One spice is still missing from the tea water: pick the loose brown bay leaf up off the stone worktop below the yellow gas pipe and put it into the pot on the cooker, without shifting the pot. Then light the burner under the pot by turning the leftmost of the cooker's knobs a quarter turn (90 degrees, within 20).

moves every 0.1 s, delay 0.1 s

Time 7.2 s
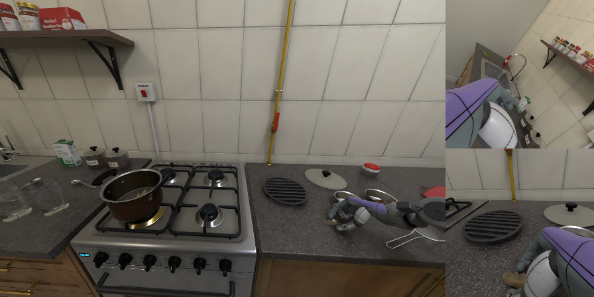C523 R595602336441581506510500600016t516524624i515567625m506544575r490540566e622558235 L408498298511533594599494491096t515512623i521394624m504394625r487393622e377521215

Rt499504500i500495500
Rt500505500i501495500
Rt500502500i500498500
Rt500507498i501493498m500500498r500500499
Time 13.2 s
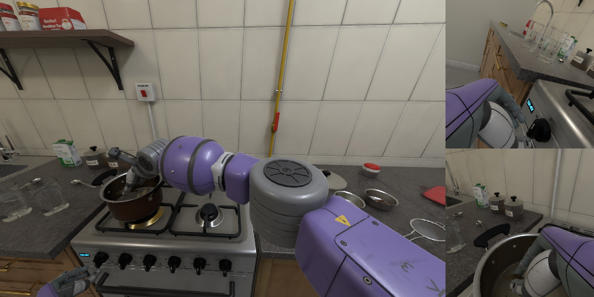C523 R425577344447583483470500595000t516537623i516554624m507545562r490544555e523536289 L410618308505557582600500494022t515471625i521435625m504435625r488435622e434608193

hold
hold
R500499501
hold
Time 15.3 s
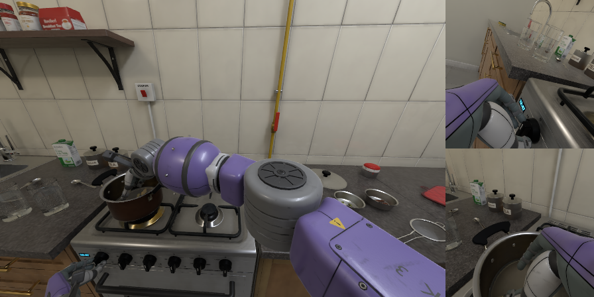C523 R425578344449584484471500596021t515522624i515572626m506543574r490540566e521536288 L410618313505557582600500494022t515472625i521435625m504435625r488435622e433610199

hold
hold
hold
hold
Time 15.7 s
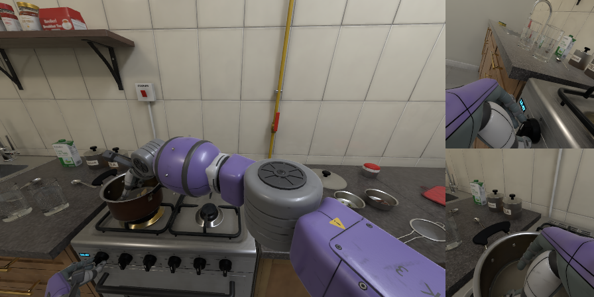C523 R425578344449584484471500596021t515522624i515572626m506543574r490540566e521536288 L410618313505557582600500494022t515472625i521435626m504435625r488435622e433610199

hold
hold
Li500500499
R501496500t500496500i500504500 Lt500494500i500506500m500505500r500505500
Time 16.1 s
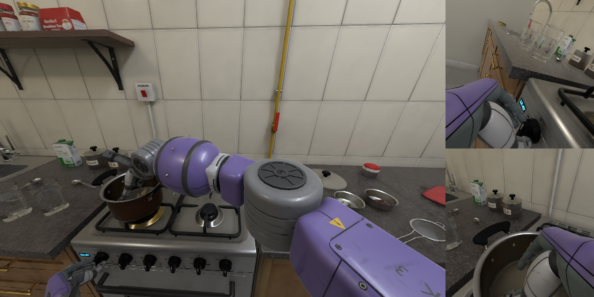C523 R425578344449584484471500596021t515522624i515572626m506543574r490540566e521536288 L410618313505557582600500494022t515472625i521435626m504435625r488435622e433610199

R503486501t500490500i500510500 L501500499i500505500
R507473502t500485500i500514500 L501500499499500500500t500494500i500499500m500505500r500505500
R514462503t500486500i500513500 Lt500495500i500499499m500505500r500505500
R522457504499500501500 L501500500t500495500m500505500r500505500
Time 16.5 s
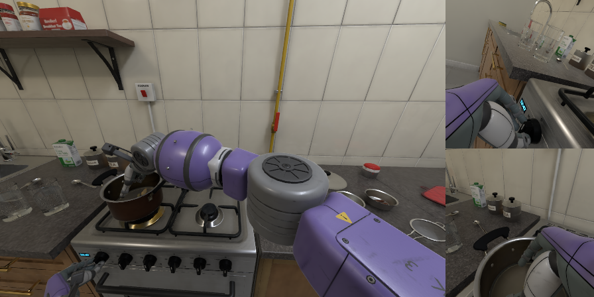C523 R427570344449584485471500596039t515510624i515584626m506543574r490540566e525530289 L410618312505557582600500495012t515465625i521436626m504440626r488440622e434610199

R530460504499500504500 Lt500495500m500500499r500505500
R537467504498500506500t500499500 L500501500500500498500t501489496i499507498m500505497r500501500
R544475504498500506500 L499501500500500491500t503476489i499515495m500509495
R549481504498499506500 L498501500500500484500t504469484i499520493m501512495
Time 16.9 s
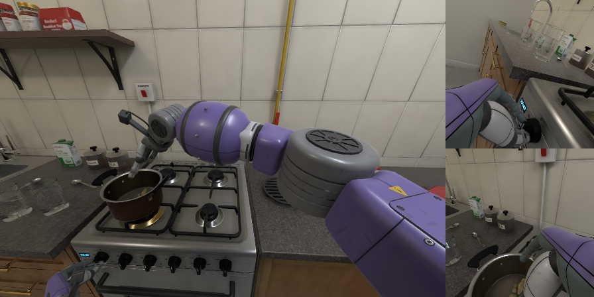C523 R441553346444581484472500596047t515504624i515589626m506543574r490540566e542525292 L410618312507557582600497494009t515462625i521435625m504441625r488445622e433610199

R551487504498499506500 L498501500499500481500t503475489i499517495m501508497
R551492504497499506500 L498501501498500481500t504472486i499518493m501510496e486497505
R549494504497500506500 L498501501499500481500t502476489i499517494m500508497
R543495503498500506500 L498501501499500481500t503472486i499519493m500509496
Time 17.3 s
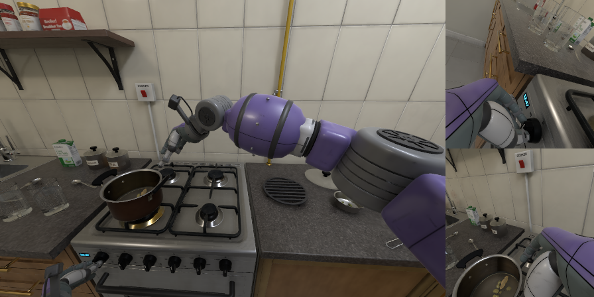C523 R463547348436575481471500596047t515504624i515589626m506543574r490540566e564527291 L410618312521554581595469495008t515462624i521436626m504442625r488444622e428609201

R534496503499499504500 L498501501499501480500t504469484i499520492m500510496
R522498502499499502500 L498502501499501480500t503472486i499518493m501509496
R508499501499500501500 L498502501499501481500t503469484i498521492m501510496e489497503
L499502501499501481500t504466481i498522491m501511495
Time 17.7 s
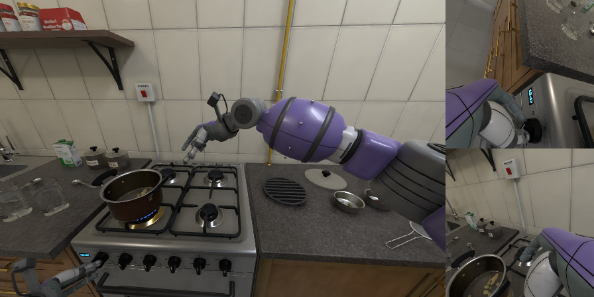C523 R475546348433571480471500596047t515504624i515589626m506543574r490540566e573530290 L409618312535548581584446496008t516462624i522436626m504442625r488444622e425608202

R499500500 L499502501499500481500t504466482
R500500500 L499503500499500481500i500523491
L499503500499501480500
L499503501499501481500
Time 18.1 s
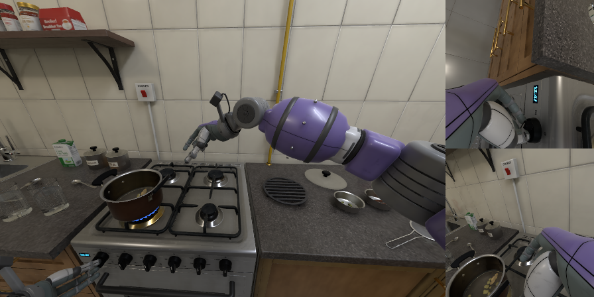C523 R476546348432571480471500596047t515504624i515589626m506543574r490540566e573530290 L409619312548536580562422497008t516462624i522436626m504443625r488444622e422607205

L499503501500500480500
L499503501500500481500
L499503501500500480500
L500503501499500481500
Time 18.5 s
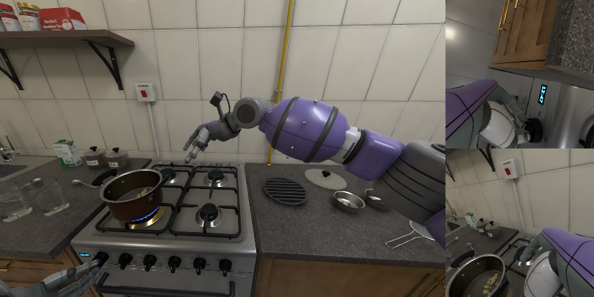C523 R476546348432571480471500596047t515504624i515589626m506543574r490540566e573530290 L409619312556523580540409498008t517462624i523436626m504443625r488444622e421607207

L500503501499500481500
L500503501500500480500
L500503501500500481500
L501503501500500481500
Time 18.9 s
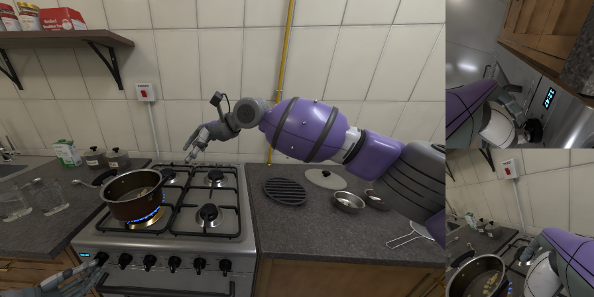C523 R476546348432571480471500596047t515504624i515589626m506543574r490540566e573530290 L409619312561505579509400500008t517462624i523436626m504442625r488444622e420608211

L501503501500500482500t502466482m500510496
L501503501500500485500
hold
L502501501501500498500
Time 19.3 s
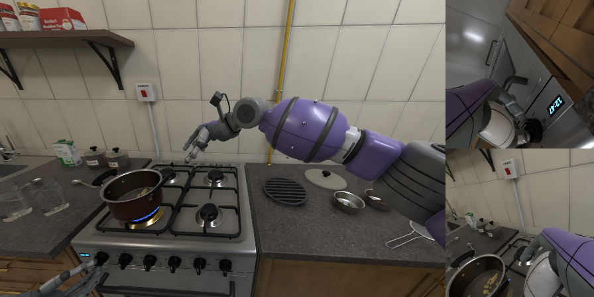C523 R476546348432571480471500596047t515504624i515589626m506543574r490540566e573530290 L409620312560492579485401501008t516463624i523437626m504442625r488444622e421608214

hold
hold
Lt501477490i498513495m501506497
L502501499t500496499i499502500m500501500
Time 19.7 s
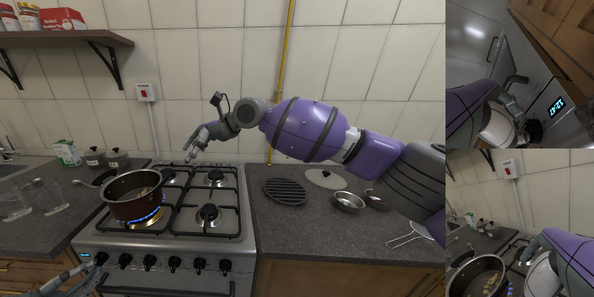C523 R476546348432571480471500596047t515504624i515589626m506543574r490540566e573530290 L409620312560492579484401501008t516463624i523437626m503442625r488444622e421608214

L501501498t500501500i500499500m500499500r500499500
L501501495t500501500i500498500m500498500r500498500
L500501484500500500500t500501500i501497500m500497500r500497500
L499501473t500502499i501497500m500497500r500497500
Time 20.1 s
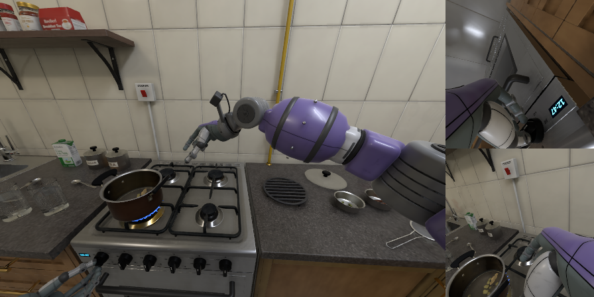C523 R476546348432571480471500596047t515504624i515589626m506543574r490540566e573530289 L409620311560491579484401501012t516465625i523436626m504441625r488443622e421608213

L498500465t500509500i500493500m500493500r500491500
L498499463t499513500i498489500m500488500r500488500
L498500469t499516500i498485500m500485500r500485500
L499500478t500517500i498484500m500484500r500484500
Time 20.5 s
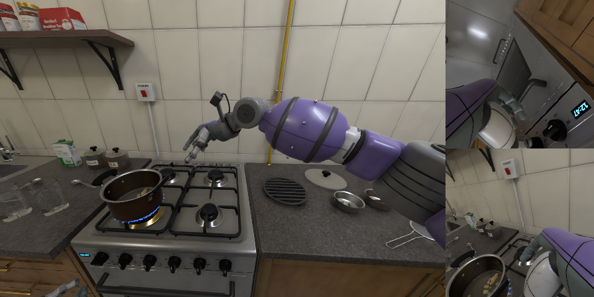C523 R476546348432571480471500596047t515504624i515589626m506543574r490540566e573530290 L408620295560491580484401501033t515475625i522426626m504430625r487432622e425607199

L499501489t500518500i499483500m500483500r500481500
L500501497i499490500
Li500497500
Li500502500
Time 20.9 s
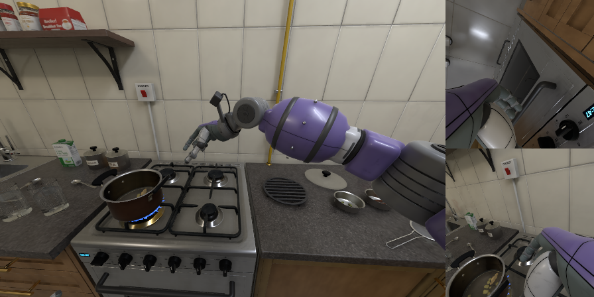C523 R476546348432571480471500596047t515504624i515589626m506543574r490540566e573530289 L408620291560491579484401501070t515495625i521408626m504412625r487411622e425607197

Li500503500
hold
hold
hold
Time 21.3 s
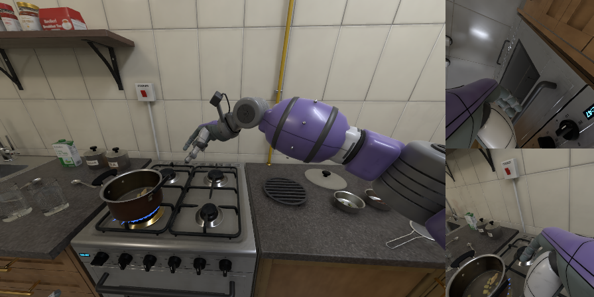C523 R476546348432571480471500596047t515504624i515589626m506543574r490540566e573530289 L408620291560491579484401501070t515496624i521411626m504411625r487410622e425607197

hold
hold
hold
hold
